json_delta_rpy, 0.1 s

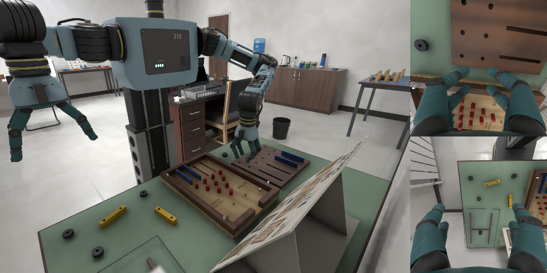R 289 -410 1079, 0 0 -100, 0 100 0, 112, tips 19 -66 131, 19 66 131, -19 66 131, -19 -66 131. L 373 144 856, -1 1 -100, 99 12 -1, 30, tips 19 23 131, 19 -23 131, -19 -23 131, -19 23 131. Base. Camera 786 -434 1256, -68 61 -41, 67 74 -2

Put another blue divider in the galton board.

{"left": {"position": {"x": 11.4, "y": 19.7, "z": -0.1}, "rotation": {"roll": 0.0, "pitch": -0.1, "yaw": 9.5}}}
